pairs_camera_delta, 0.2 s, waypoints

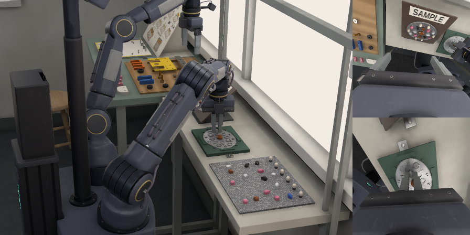R 144 40 1932, 0 91 41, 100 -2 5, 10. L 55 -269 2060, -1 91 41, 37 38 -85, 110. Base. Camera 857, 1 -91 -41

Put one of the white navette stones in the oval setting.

R: position x=+1 y=+4 z=+2 grip=-10 | L: position x=+0 y=+0 z=-1 rotation rx=+0.1 ry=+0.0 rz=+0.0 | base forward=+1 left=+0 turn_left=+0.0
